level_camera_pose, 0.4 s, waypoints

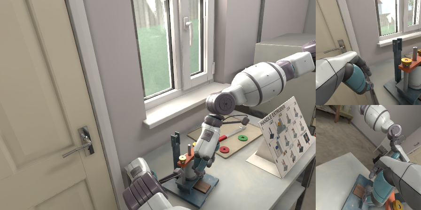R 120 554 589, -8 100 5, -63 -1 -78, 14, tips 24 34 133, 26 83 134, 9 55 92. L -80 547 551, 16 88 45, 56 30 -77, 20, tips 22 -38 153, 30 -78 154, 6 -78 155. Base. Camera 663, -4 42 91, 100 9 0
R530638397492600505437499422014t500500500i500500500m500500500 L480637388516588545556530423020t500500500i500500500m500500500 B500500500

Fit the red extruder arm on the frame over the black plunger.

R538625406494600505425499434011t500502500i501497501m500500501 Lt500500499i500499500m499500500
